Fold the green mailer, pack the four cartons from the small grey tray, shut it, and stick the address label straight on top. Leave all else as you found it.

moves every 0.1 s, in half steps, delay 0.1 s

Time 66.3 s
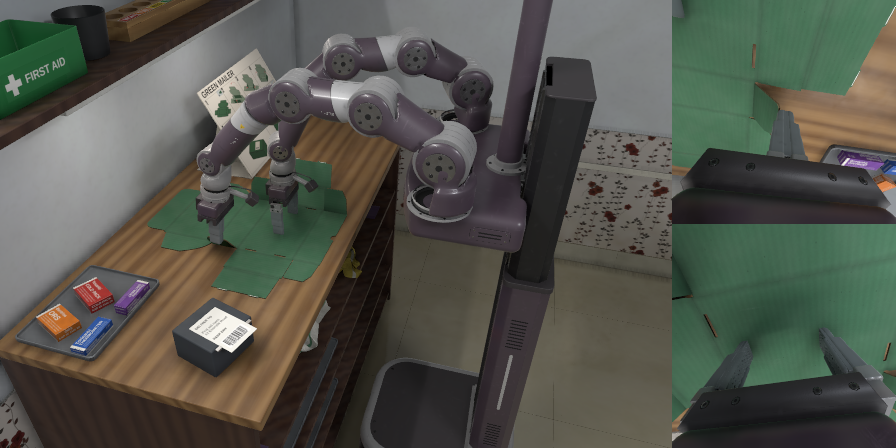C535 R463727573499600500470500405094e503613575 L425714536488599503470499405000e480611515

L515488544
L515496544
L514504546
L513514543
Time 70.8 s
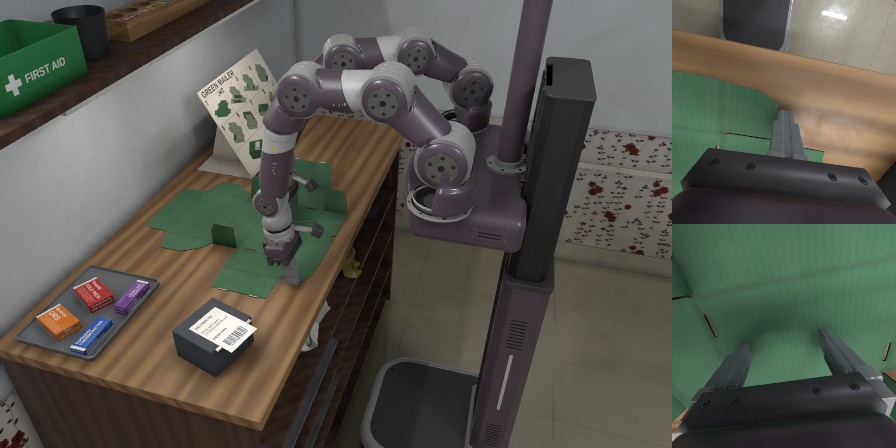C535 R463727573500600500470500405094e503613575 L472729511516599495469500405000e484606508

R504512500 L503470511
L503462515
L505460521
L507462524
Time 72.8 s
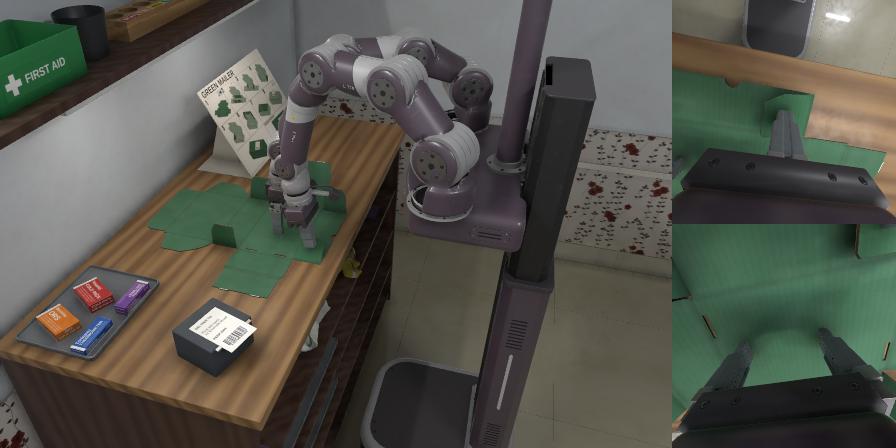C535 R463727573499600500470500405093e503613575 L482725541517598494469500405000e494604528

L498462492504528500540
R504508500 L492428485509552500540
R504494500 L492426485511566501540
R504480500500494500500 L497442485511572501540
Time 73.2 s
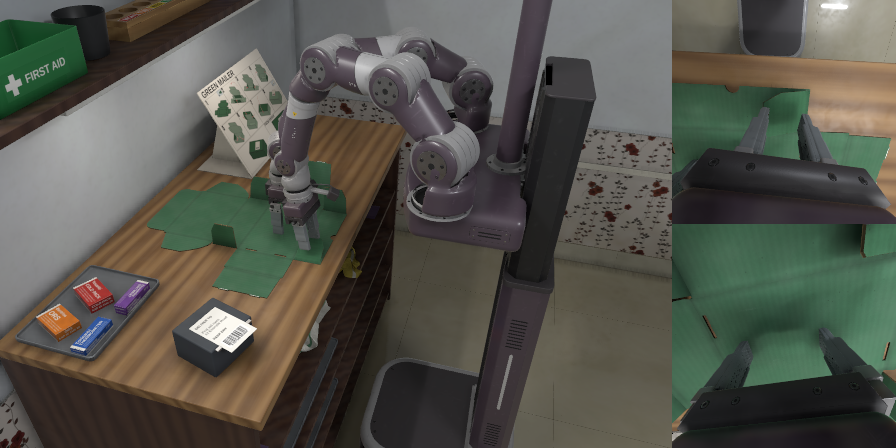C535 R463727573499600500470500405093e503613575 L482719540515599495452503412041e496598526

R499478493500456500500 L499450486512574499516
R497486485500416500500 L499452486510572498507
R492496480500396500500 L498462483508572502500
R492498480500394500500 L499476481507572504500
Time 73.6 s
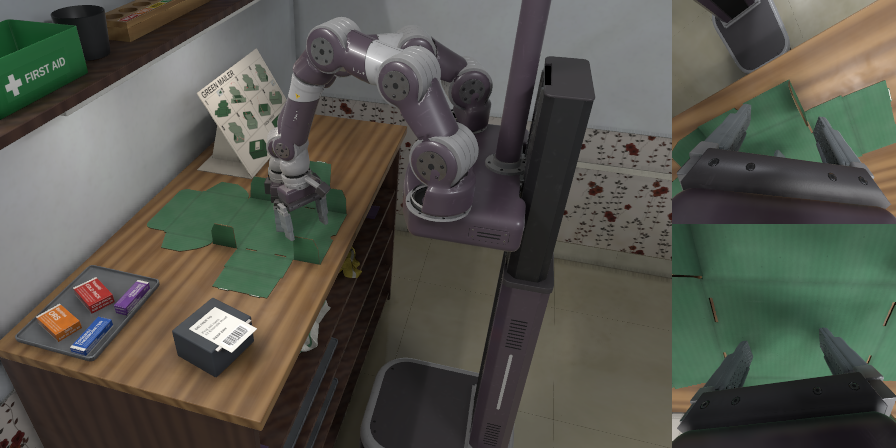C535 R463724571500600500500500400094e503611574 L480708537513599496415509449088e500588521

R492498482500394500500 L497490480508572506500
R492498482499392502500 L495502479509572509500
R492498480500392500500 L496510478508572511500
R493500483500400500500 L495512479507566513500
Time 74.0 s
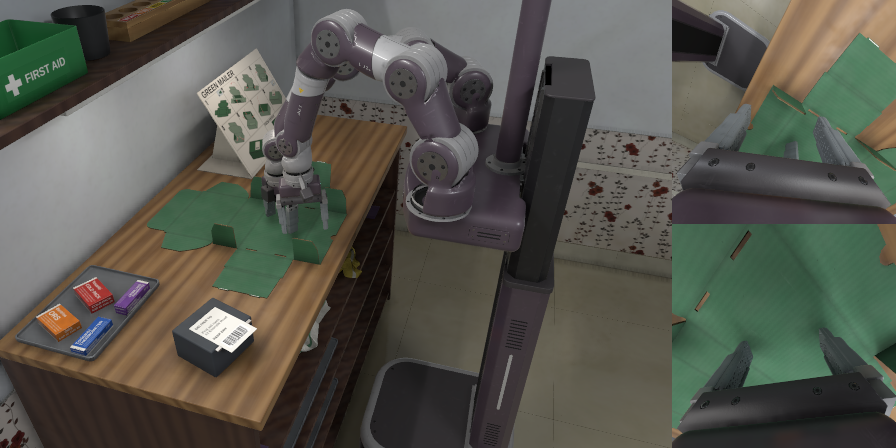C535 R460724567500600500571500429094e503612572 L479705533506600497400506499088e502585518

R497510489500436500500 L499506486504542509500
R500520496
R503520499499496502500 L503500499500502500500
R502516501 L502500501
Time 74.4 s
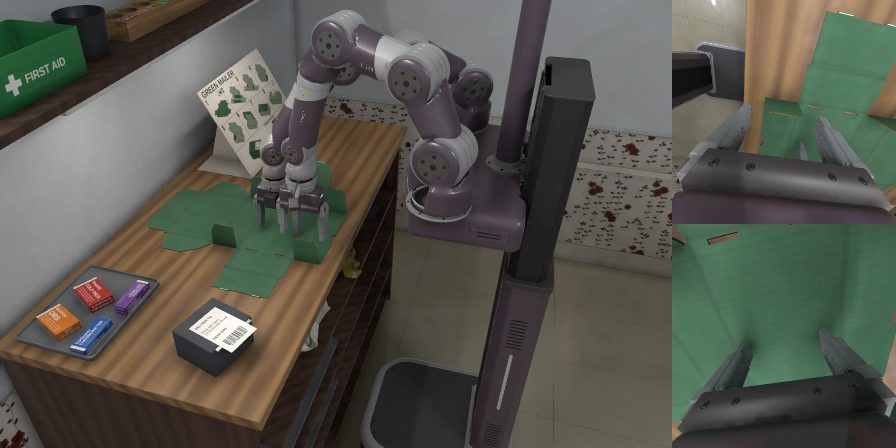C535 R459726565500600500595500470094e502615570 L479707530500600500405500531088e502585516

R504514502
R504518502
hold
hold
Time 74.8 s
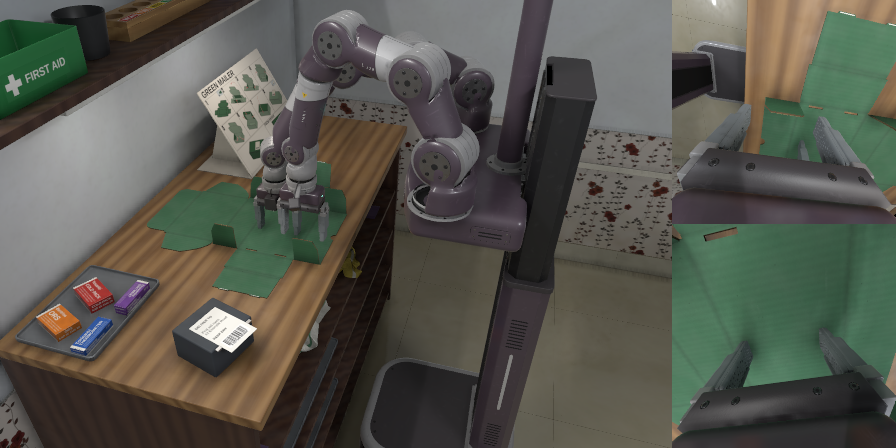C535 R459727565499600500596500470094e502616570 L479707530500600500405500531088e502585516

hold
hold
hold
L502532505
L502564508500498500500
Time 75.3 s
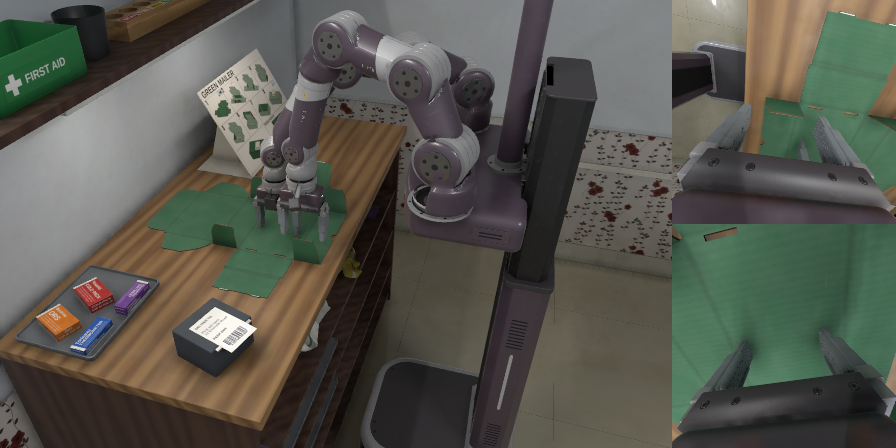C535 R459727565499600500596500470094e502616570 L479707530500600500405500531088e501585516

L502574505
L501562503
L502542501
L500522500
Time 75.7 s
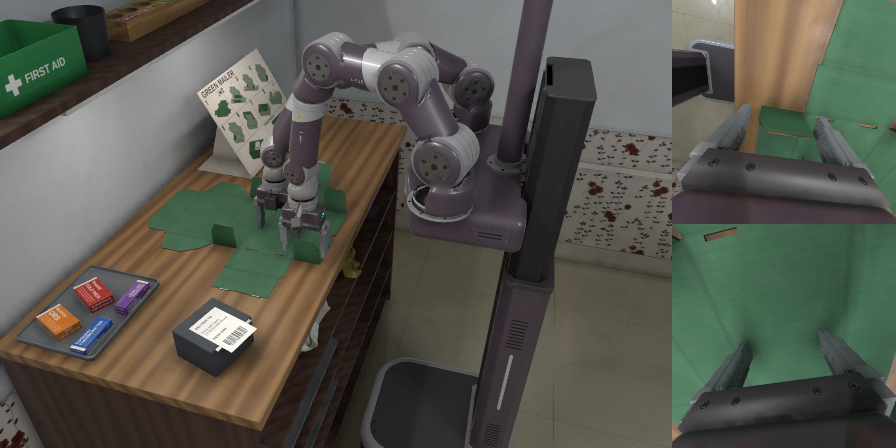C535 R459727565499600500596500470094e502616570 L479721531500600500405500530088e496596520

L500508500
hold
hold
L499498502500500500466
hold
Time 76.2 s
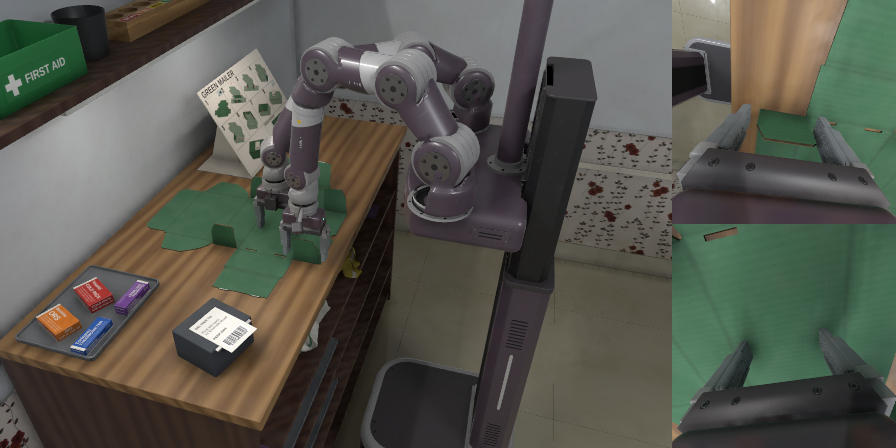C535 R459727565499600500596500470094e502616570 L479723531500600500405500530088e495599521

hold
hold
L497500501500500500500
L495496502497500489500
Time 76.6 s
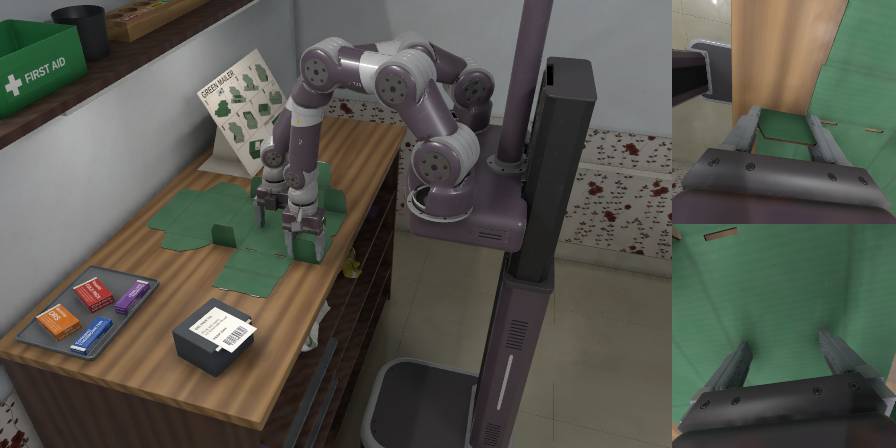C535 R459727565499600500595500470094e502616570 L479723531501600500405501530064e495599521

L492494502492500477500
L489492503489498469500
L489492503490498468500
L487492502491498466500
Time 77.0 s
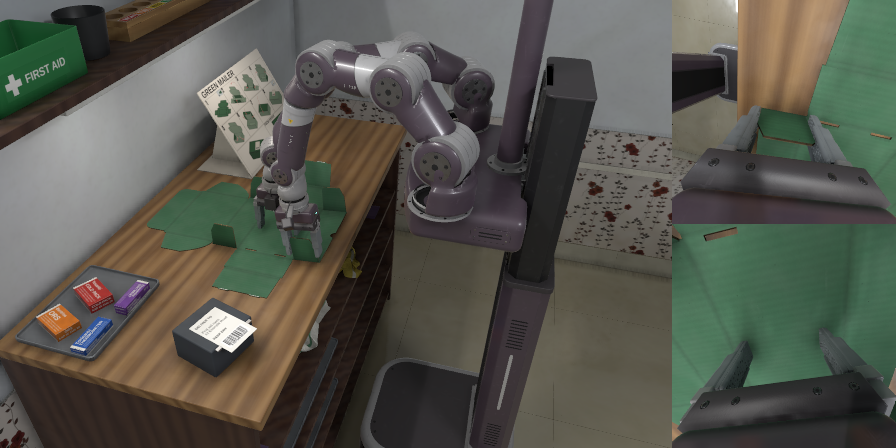C535 R459727565499600500595501470094e502616570 L479722531516599494406517530064e492601521

L485492503490498468500
L476494507
L467494512498498499522
L458482514504498518500
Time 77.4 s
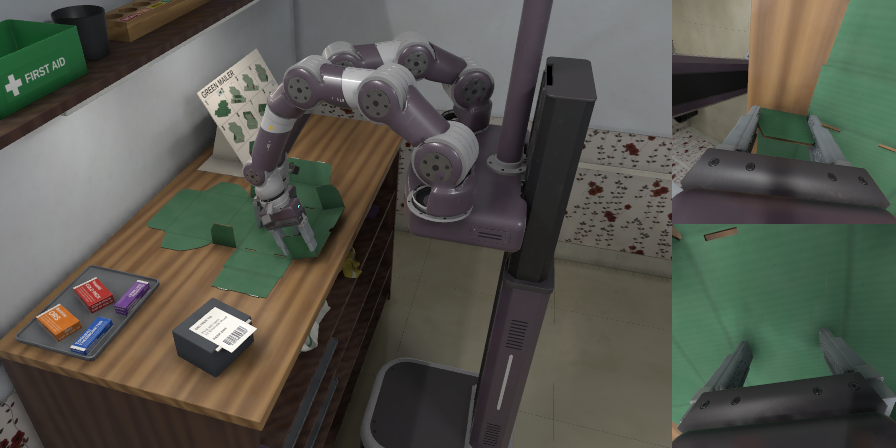C535 R459727565499600500595501470094e502616570 L476720532538592488413540528064e486608521

L459470512507498529500
L456464515512500538500
L453468516512500541500
L450474517512500538500
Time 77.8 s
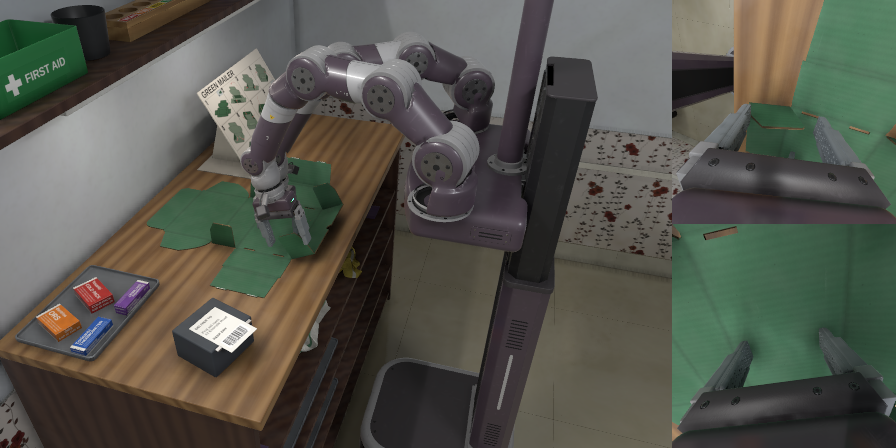C535 R459727565499600500595501470094e502617570 L469715534523597493407524529088e489601520

L451480515509500530500
L467490512506500519500
hold
L495502502502500505500
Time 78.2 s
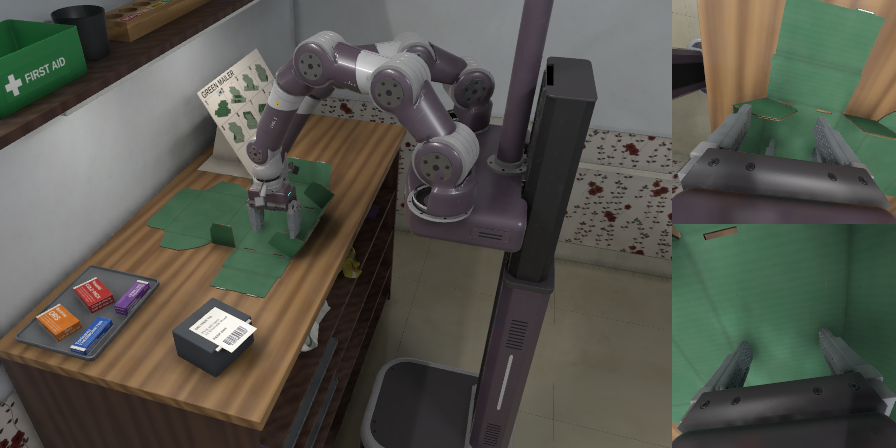C535 R459727565499600500595501470094e502617570 L461710536504600499405504530087e492595519

L497502501
hold
hold
L476504507500502504500
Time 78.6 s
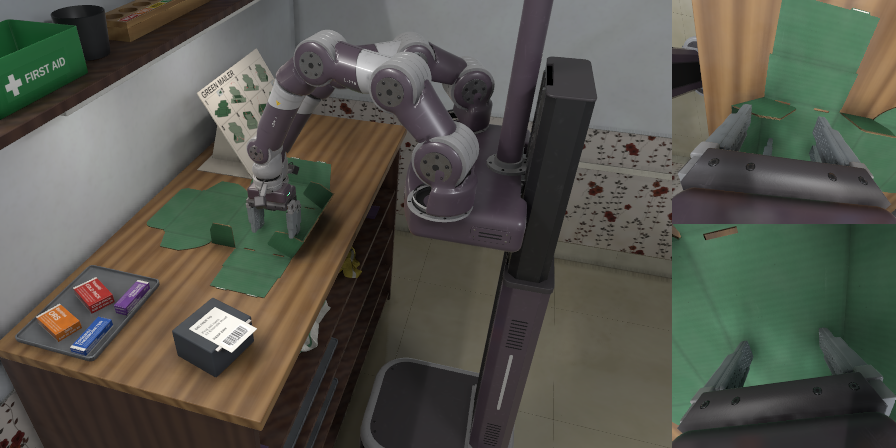C535 R459727565499600500595501470094e502617570 L460710537502600499405503530087e492595519

L454504514502504505500
L449510516
L454512514
L464514513
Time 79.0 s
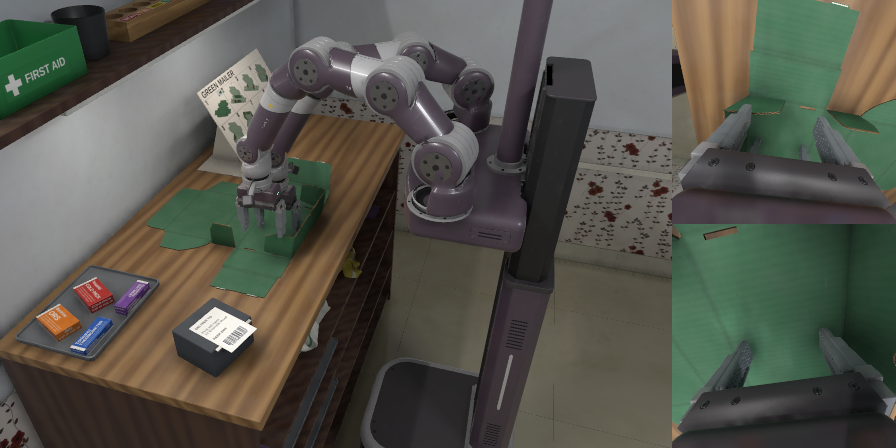C535 R459727565499600500595501470094e502616570 L452711539501600500405501531087e490598519

R506512501 L475512509
R506484501 L486510506
R509448500 L492506502
R507412499499502497500
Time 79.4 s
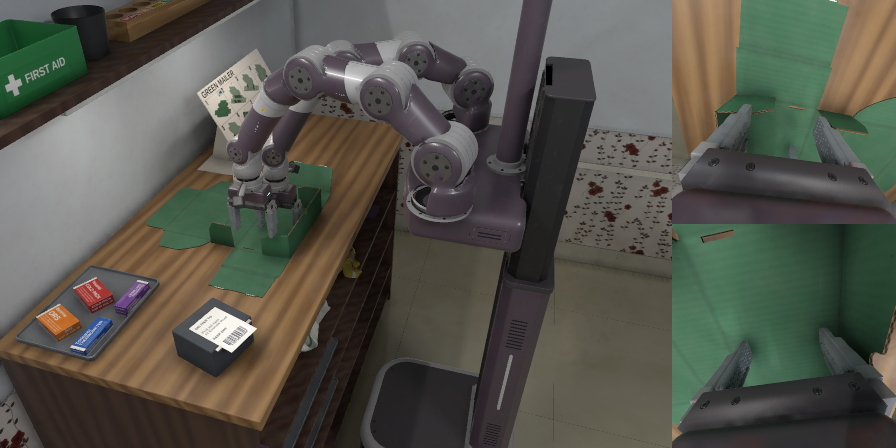C535 R459725565500600500595500470094e502616570 L448712541502600499405502531087e487602520

R519402499498502495500
R540418494
R558446485500500496500
R556500484
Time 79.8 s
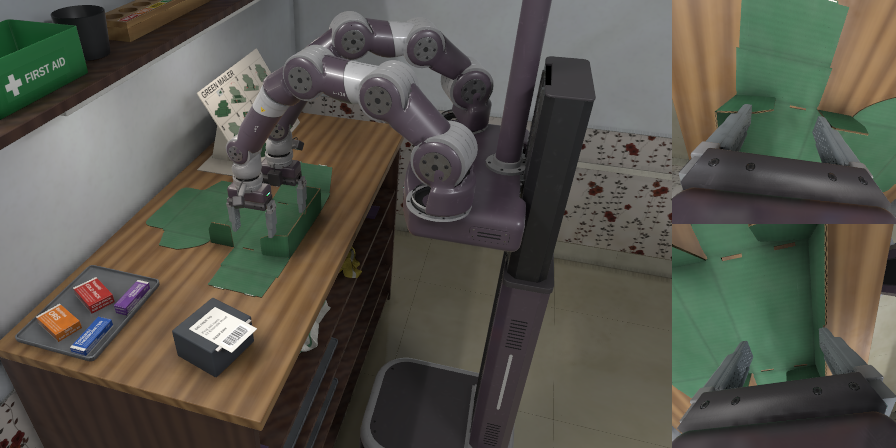C535 R465708564501600499595498469094e508600570 L447712541501600500405502531086e487602520

R541550488
R515576497
R494574503
R486562506
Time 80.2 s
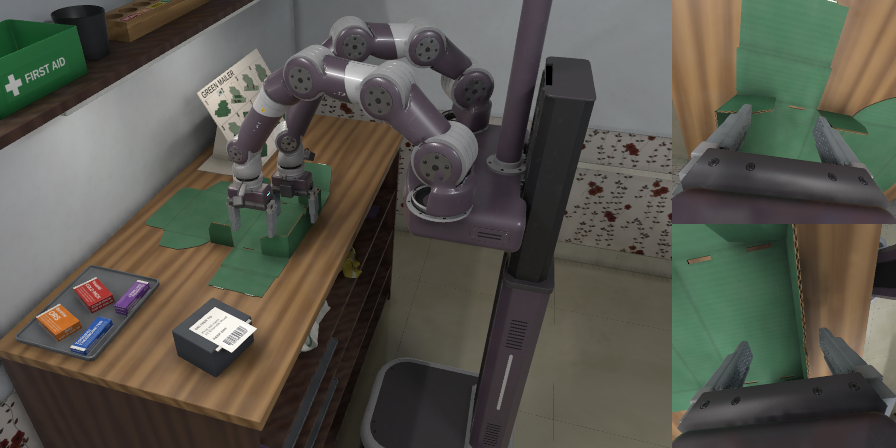C535 R471718562503600499595497469094e508602568 L447712541501600500405501531087e487602520

R488548505
R491530504
R495520502 L500502500
R497514501 L500484500
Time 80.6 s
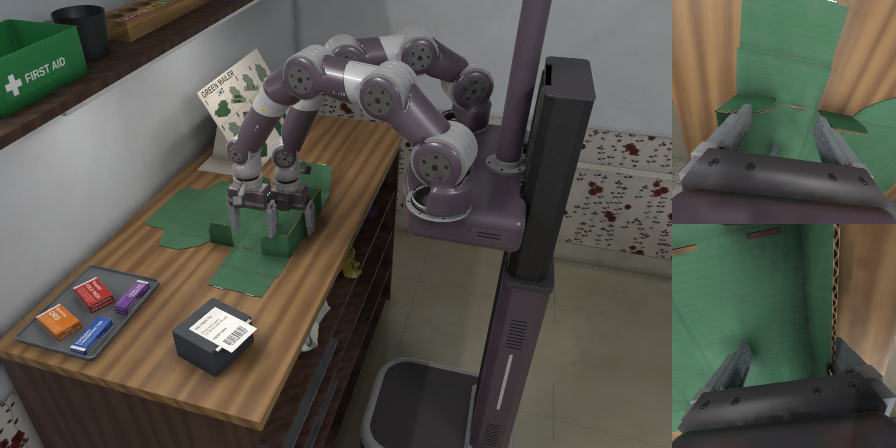C535 R468727563503600499595497469093e504612569 L447712541501600500405501531086e487602520

R499516502 L492462502
R499516502 L454460514
L416472526
L413492528
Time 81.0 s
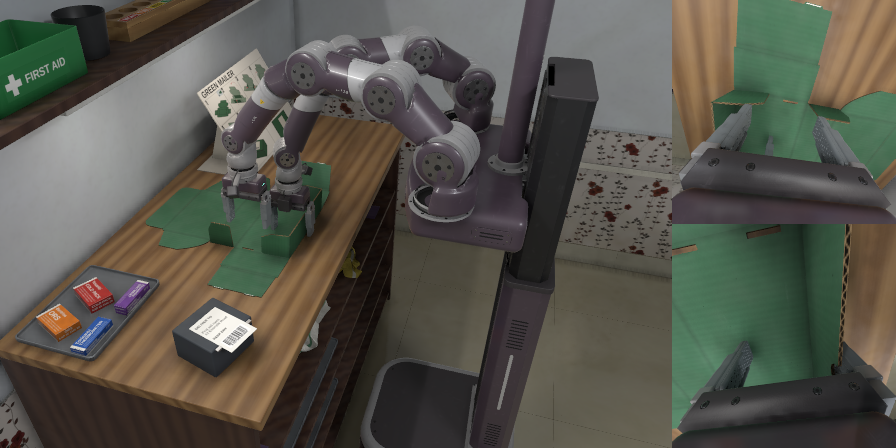C535 R468727563501600500595499469093e504612569 L442705542500600500405500531086e487600519

L429506523
L442512519
L449512516
L469508511
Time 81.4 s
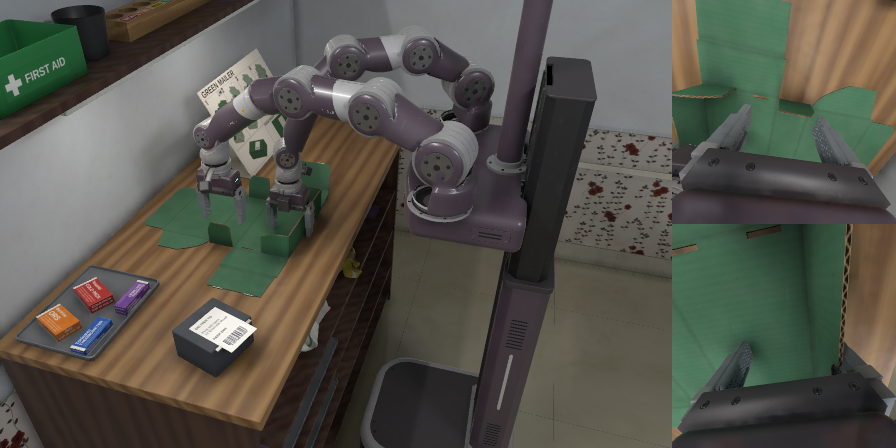C535 R468727563500600500595500469093e504612568 L427706547501600500405501531086e481613521

L488504505
hold
hold
Le499486502
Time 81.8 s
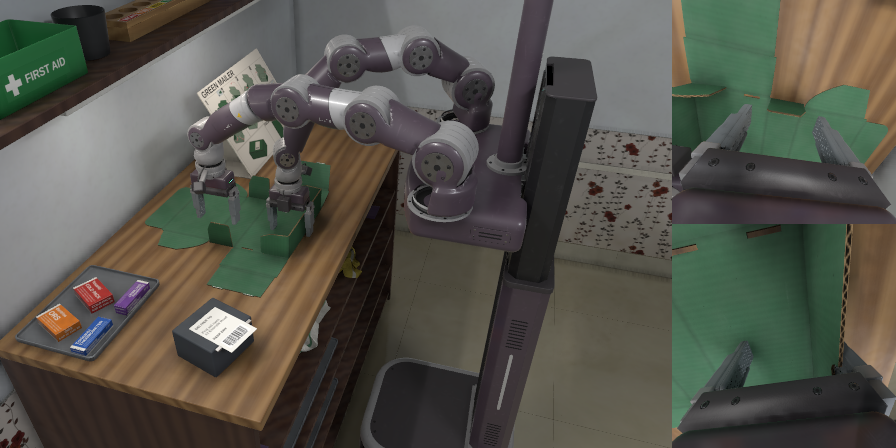C535 R468727563500600500595500469093e504612568 L425707548500600500405500531086e479618521

hold
hold
hold
L494532506
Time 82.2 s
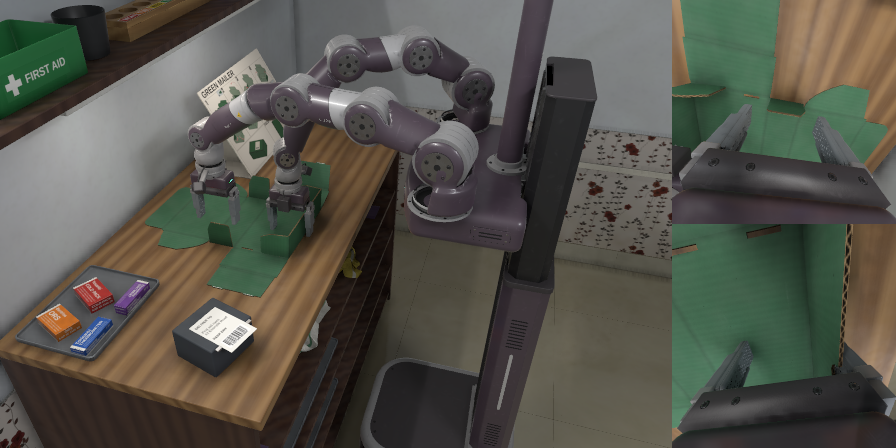C535 R468727563500600500595500469093e504612568 L424707548500600500405500531086e479617521

L493564510500502500500
L494578508
L495566504e493554505
L499544502
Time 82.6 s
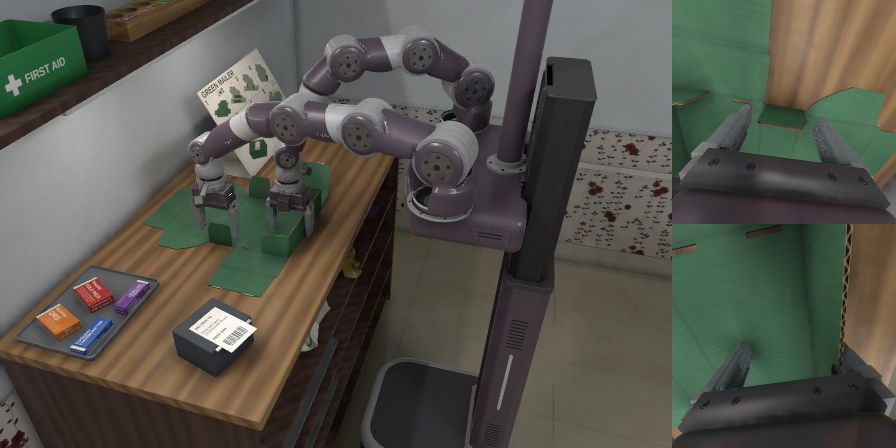C535 R468727563500600500595500469093e504612568 L423719549501600500405501532086e478628522

L502524501
L499508502
L500504500
hold
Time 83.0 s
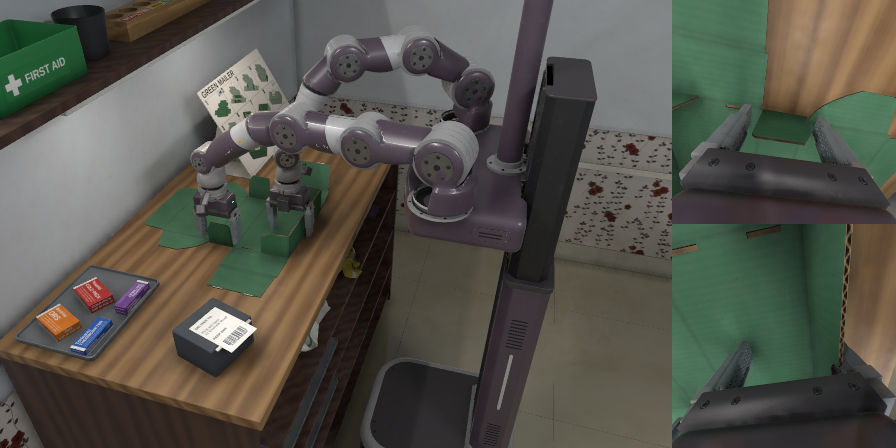C535 R468727563500600500595500469093e504612569 L423723549500600500405500532086e478633523

L500500500500500500468
hold
hold
R504514500
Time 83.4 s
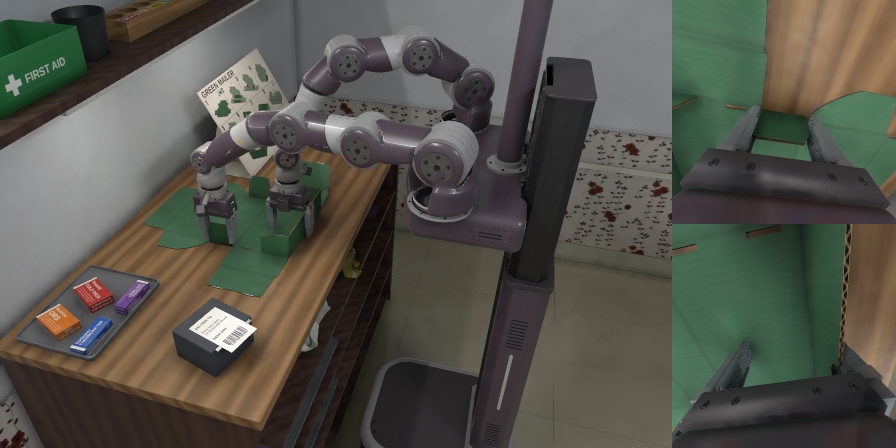C535 R468727563500600500595500469093e504612568 L423723549500600500405499532065e478633523

L500500500499500502500
L502498501503500511500
L503494499508500523500
L508490498511500531500
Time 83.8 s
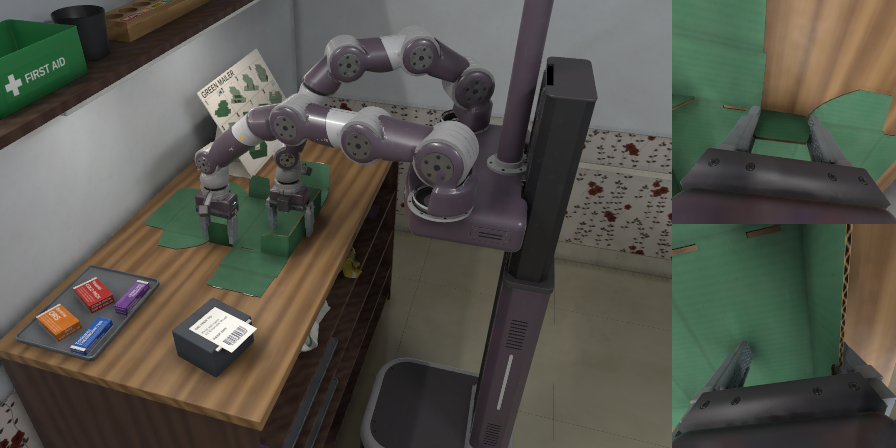C535 R468727563500600500595500469094e504612568 L423723550493600502405493532064e478628523

R504514500 L512488495509500534500
L513488493509500534500
L514488494509500530500
L528490494508500515500
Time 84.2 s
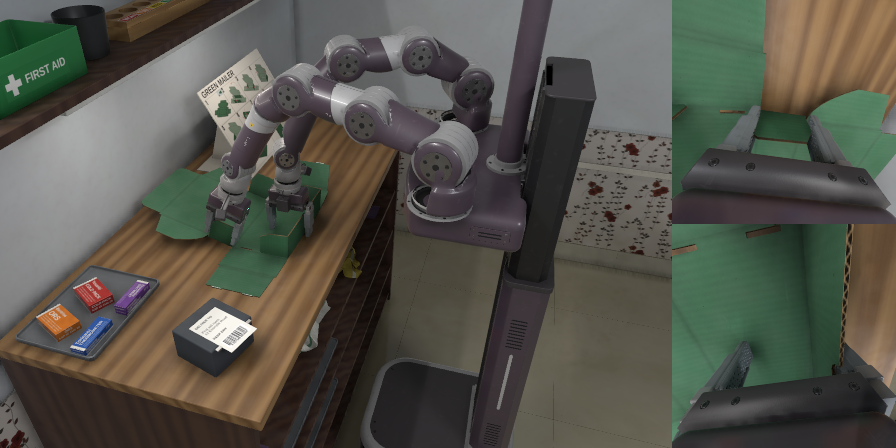C535 R467728563500600500595500469094e504612568 L424721549467594510411465530064e481612523

L539492491501500498521
L545488483493500483500e507474499
L550482479488500471500e505472496
L550472483487500464500
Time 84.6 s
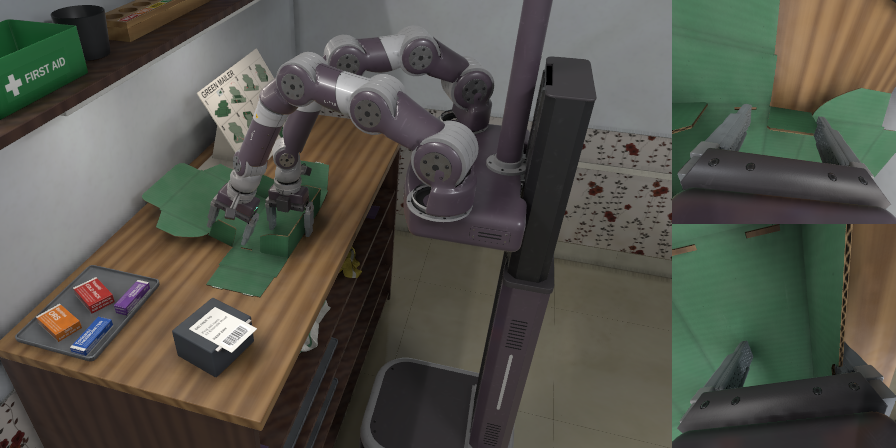C535 R467728563500600500595500469094e504612568 L430717547468594510411466530088e483606523

L551474484488500459500
L553480485488500462500
L551486484488500467500
L536494487493500476500
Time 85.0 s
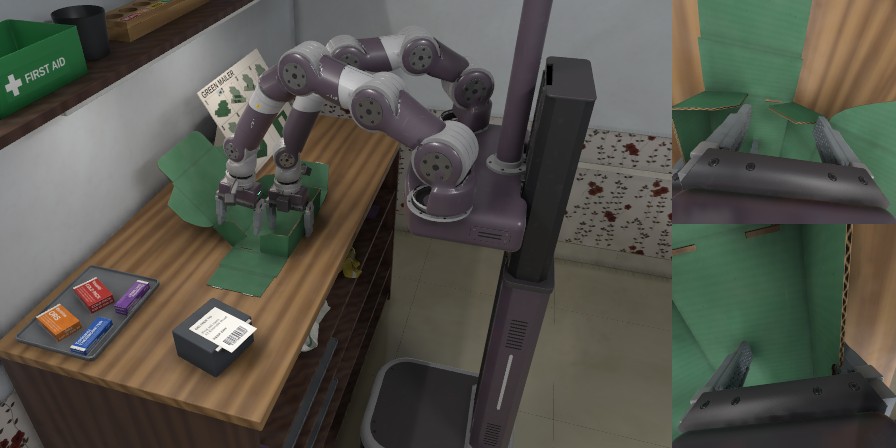C535 R467728563500600500595500469094e504612568 L439710544490599503406489532087e484601522

L517502493496500486500
hold
hold
hold
L521506491497500494500
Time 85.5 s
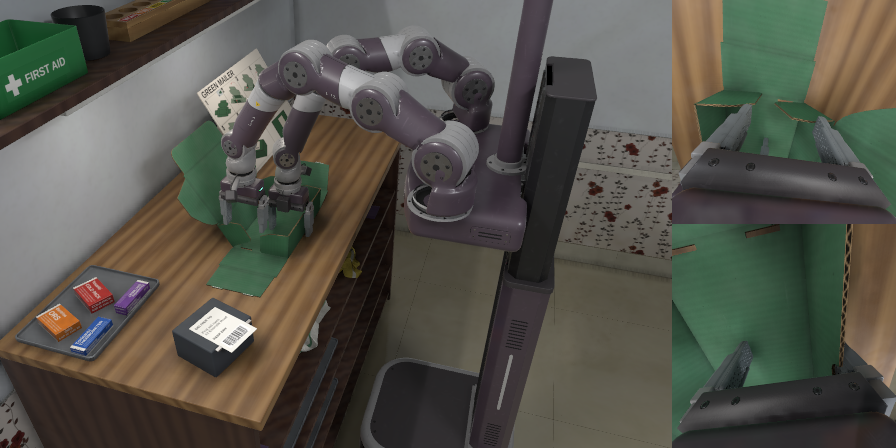C535 R467728563500600500595500469094e504612568 L442709543496600501405496532086e484600521

L537508486498498492500
L541512483
L533514486498500495490
L519516490
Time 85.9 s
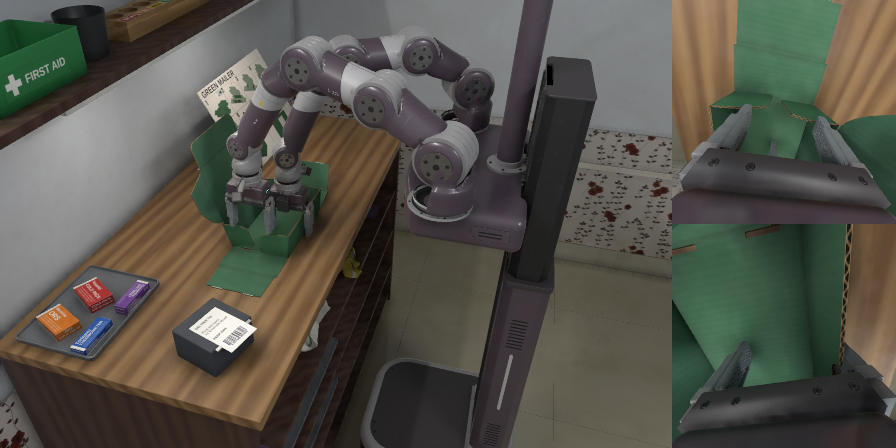C535 R467728563500600500595500469094e504612568 L447710542498600501405498531086e486598521

L509518496497500496483
L505520498
L503516499499500497491
L503518499
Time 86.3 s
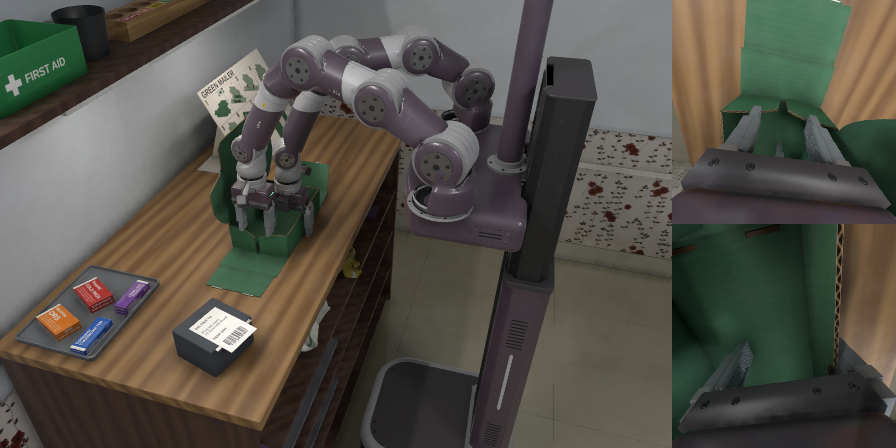C535 R467728563500600500595500469094e504612568 L449711541499600500405499532061e486598521

R507510499
R507486499
R507456499
R497414501
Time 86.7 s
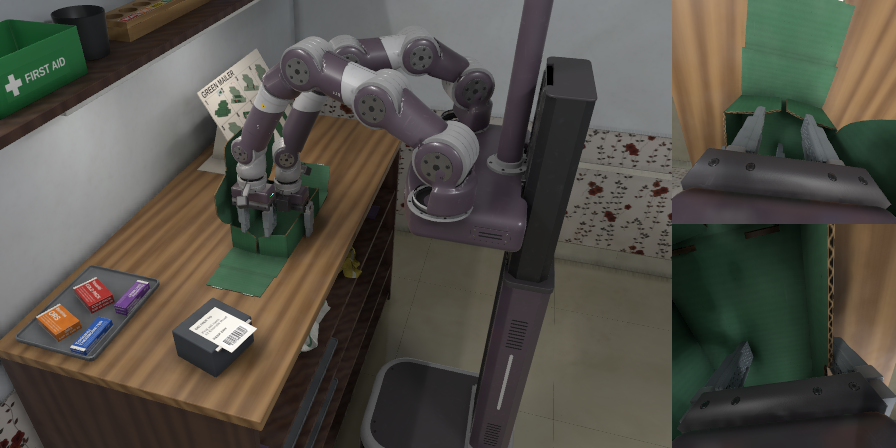C535 R468727563501600500595499469094e504612569 L449712541500600500405500532052e486598521

R497390505499504497500
R498386521498512499500
R502400544501524498460
R508426574501542498460
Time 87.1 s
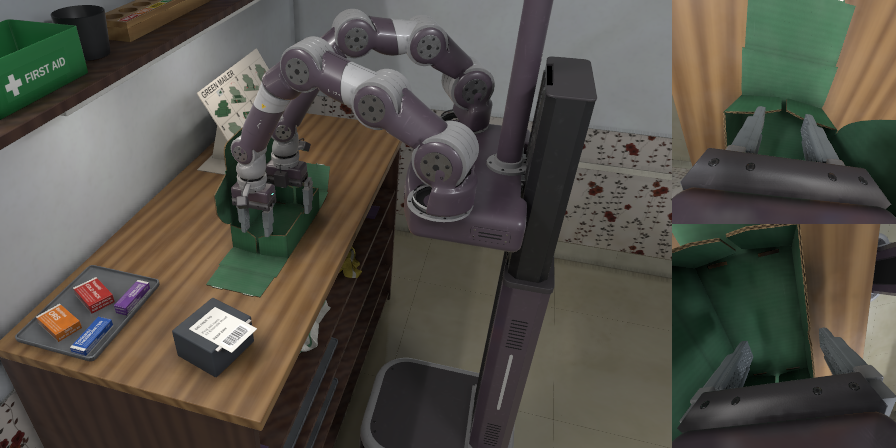C535 R467707565502600499594498466094e510596571 L449712541500600500405500532052e486599521

R515452601502558501460
R518468616502566501466
R518472620502570501500
R517478618502570501500
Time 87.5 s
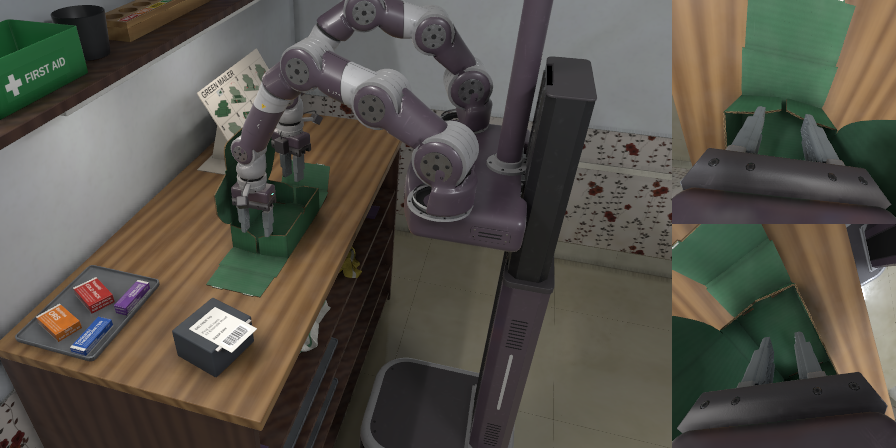C535 R470695583500600498575499434019e515587582 L449712541500600500405500532052e485598521

R517484618500572500500
R515492617498572499500
R514498614496574498500
R512504610496574498500
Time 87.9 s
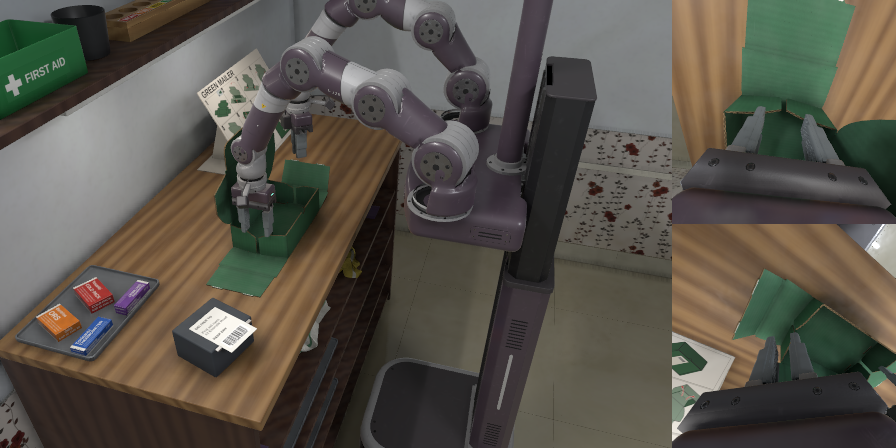C535 R473692608499600497534498406020e519585596 L449712541500600500405500532052e485598521

R511512603494572499500
R509540582491560500500
R506572557486546501500
R501600528482530504500
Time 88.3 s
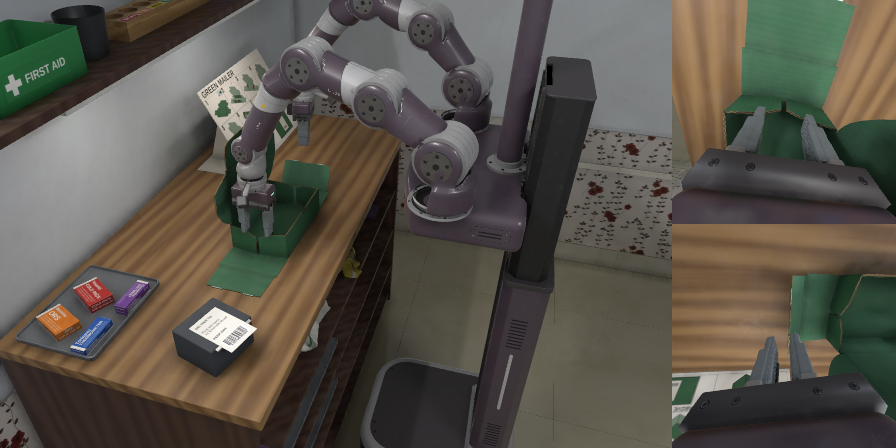C535 R475696629498600492485491402020e520591610 L449712541499600500405500532052e486598521

R498606508482520504500
R499570497489512503500
R501526498
hold
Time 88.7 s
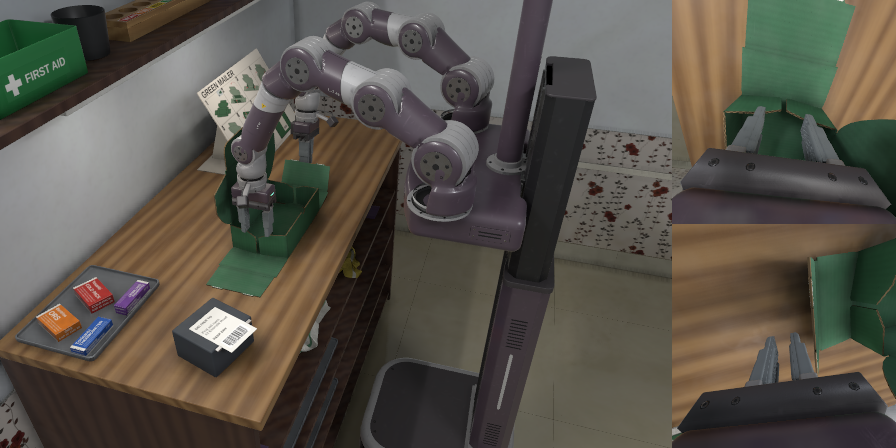C535 R475715632494598480469480407020e517607619 L449712541500600500405500532052e486598521

hold
hold
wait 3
R497500496
hold
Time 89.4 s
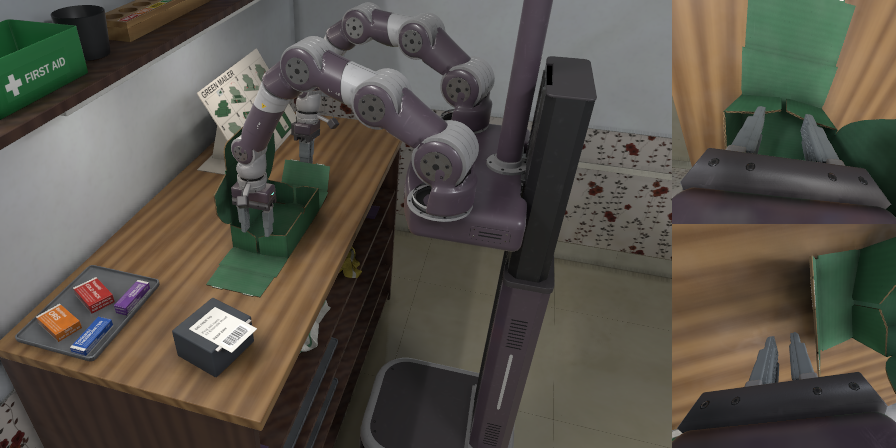C535 R475715632493598481469480407020e517607619 L449712541499600500405500532052e486598521

hold
hold
R490512481489500503500
R483518464480498508510
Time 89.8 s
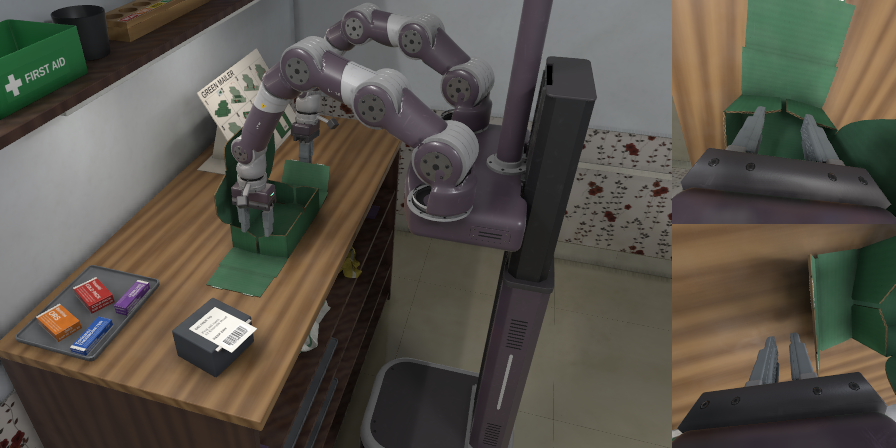C535 R475715632493598481469480407020e516607619 L449712541500600500405500532052e486598521

R481498454484498505500
R483466450494500503523
R481450438
R476450426498500499504
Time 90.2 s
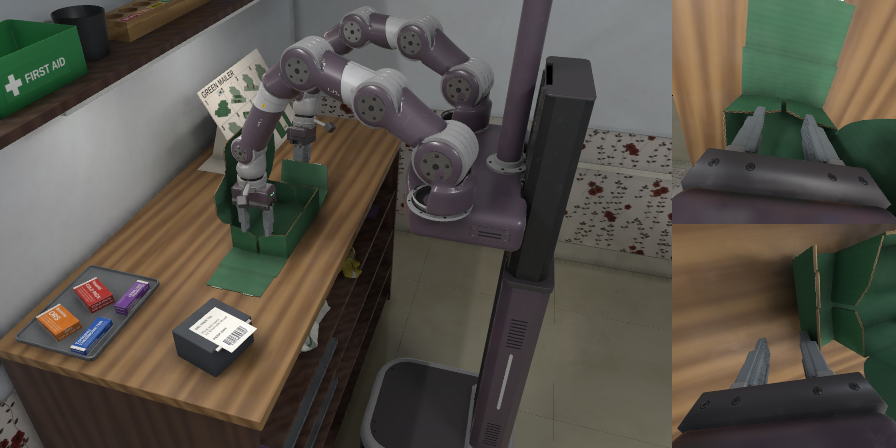C535 R471715624490595471471470409046e515608617 L449712541500600500405500532053e486598521

R473466415496500500500
R469486409492500502500
R471510410489498503500
R473526418491498504500
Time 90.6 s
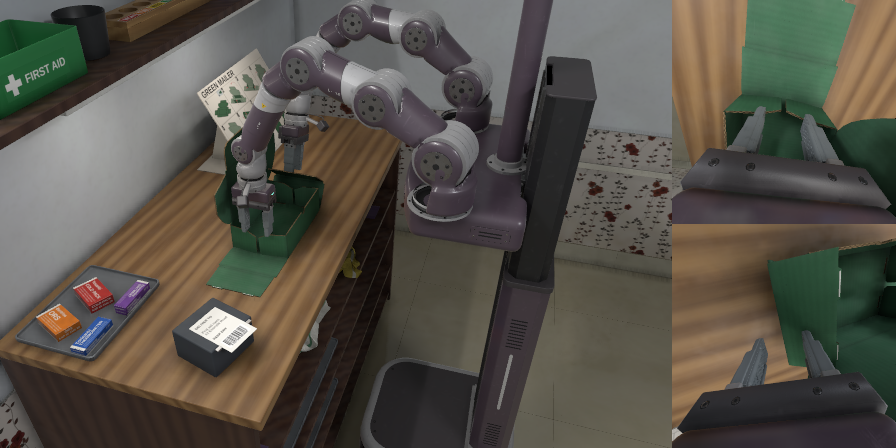C535 R466707607489595469470467410050e513601607 L449712541499600500405499532051e486599521

R481528438506500510500
R489522458523502517500
R496524478534502521500
R501530494539504521496
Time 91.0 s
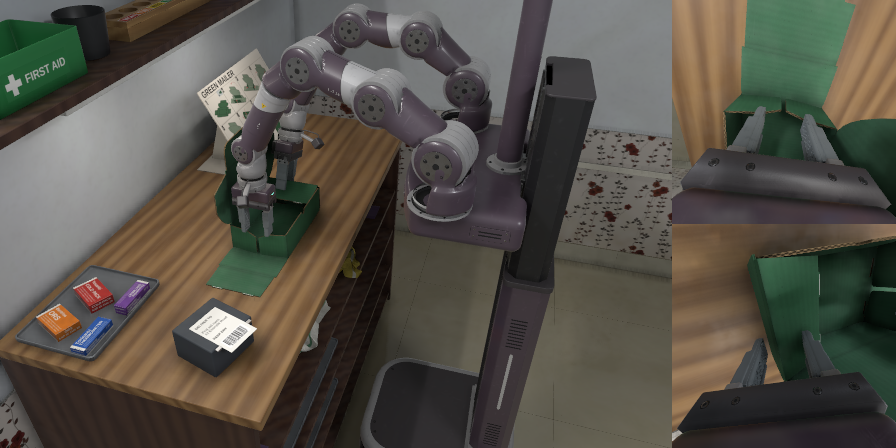C535 R461712594482595473473469409050e510602598 L449712541499600500405499532051e486598521

R502532505538504518500
R503532511534506516490
R504530514533506515500
R506530514531508514490
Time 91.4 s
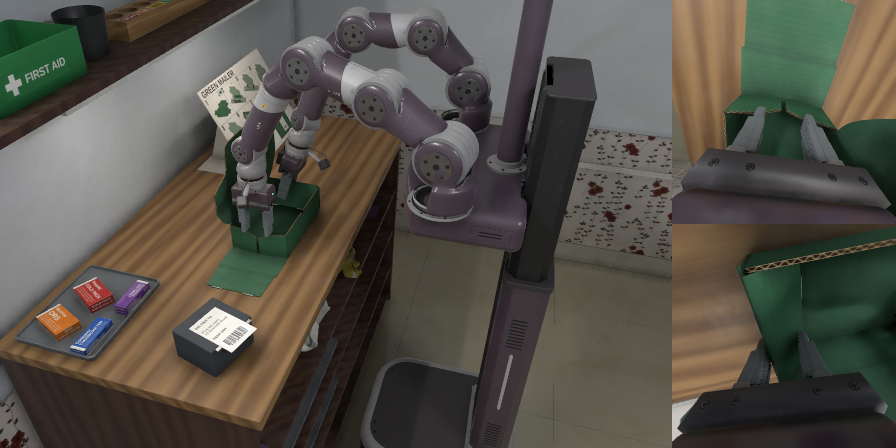C535 R461718594469595499472490405038e511603589 L449712541499600500405499532051e486598521

R504524518530508516483e516534470 Le494512503
R505522516526508514490
R506516510518506509490
R504508505508504502478
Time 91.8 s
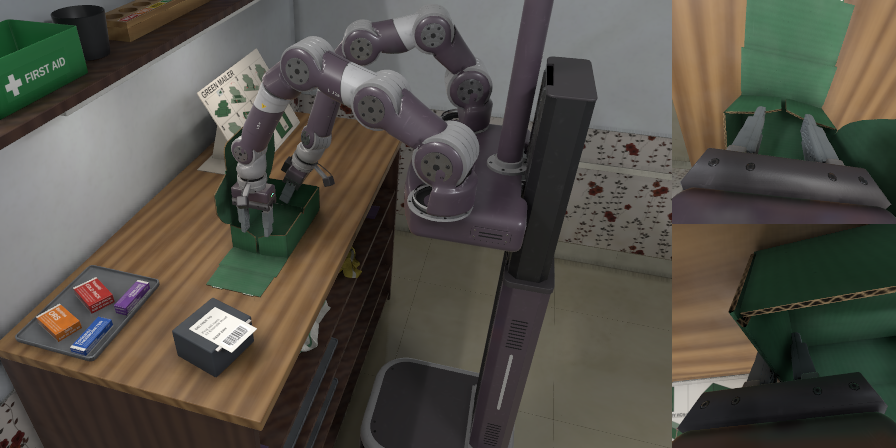C535 R462723596459589519467505406022e514609583 L449712541499600500405499532051e485598521

R502506501
hold
hold
hold
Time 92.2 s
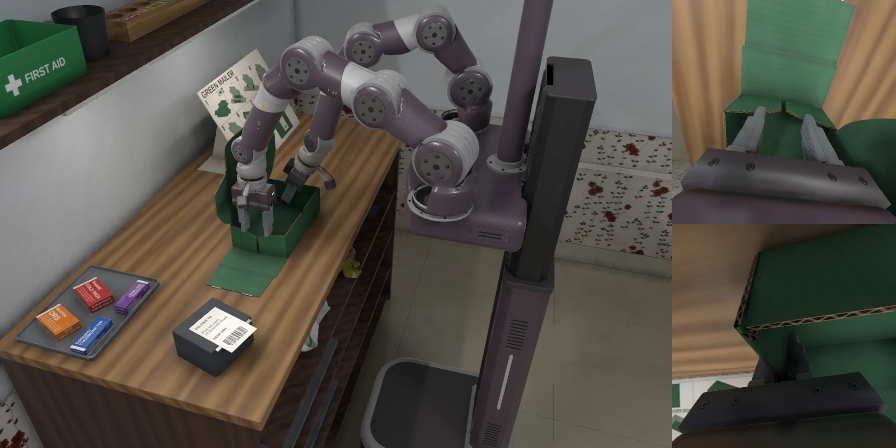C535 R462723597457588521466506406015e515609583 L449712541499600500405499532051e485598521

hold
hold
hold
hold
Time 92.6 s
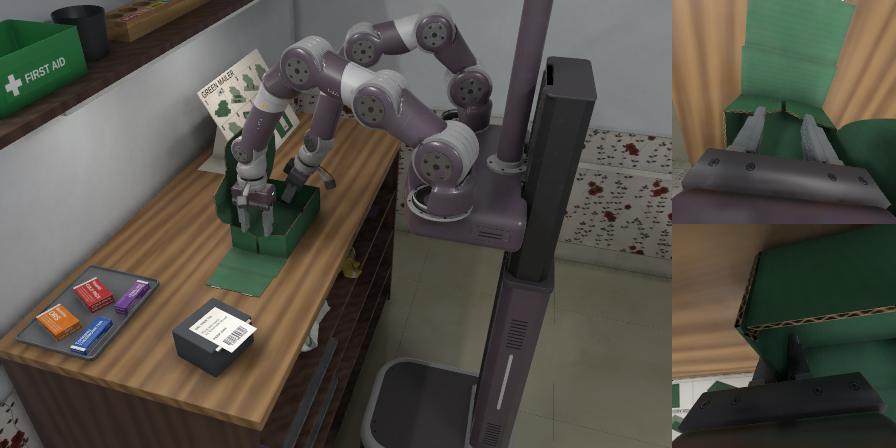C535 R462723597458588521466506406015e515609583 L449712541499600500405499532051e485598521

hold
R500508500506502501507
R500514500507502504500
R499518502504502505507
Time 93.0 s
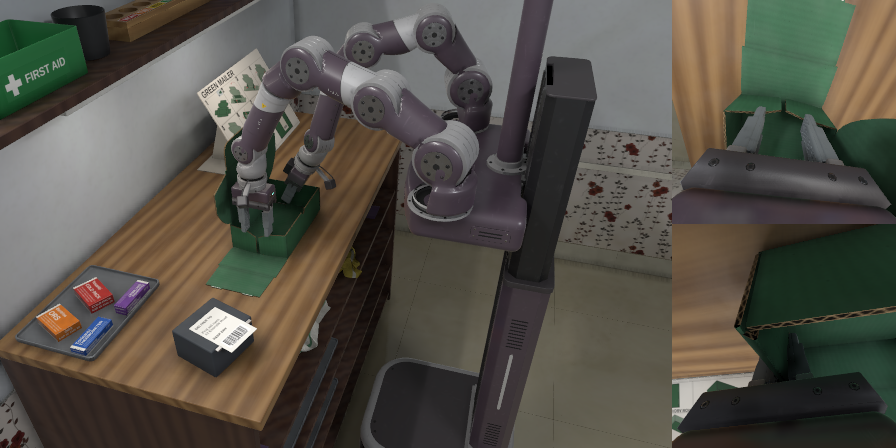C535 R462723597457588521466506406016e515610583 L449712541499600500405499532051e485598521

R499520502504502505507
R500520500
R500522500
R500524500
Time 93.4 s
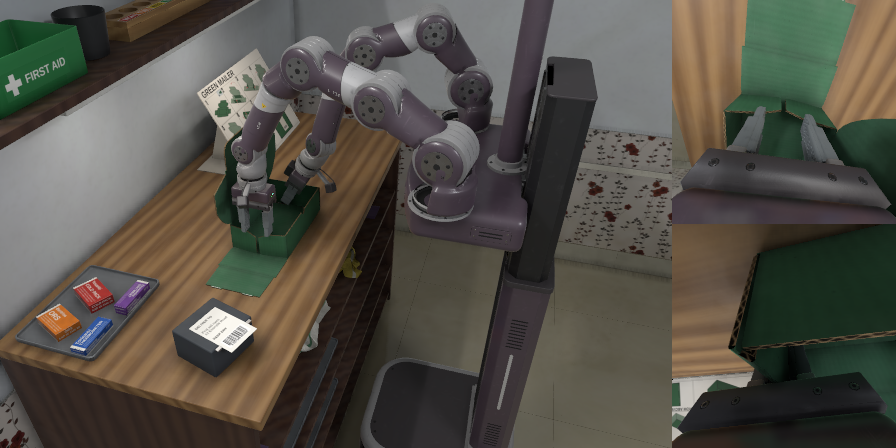C535 R462724597455587522466506406017e516612583 L449712541499600500405499532051e485599521

R500524500504502502500
hold
R499524502
hold
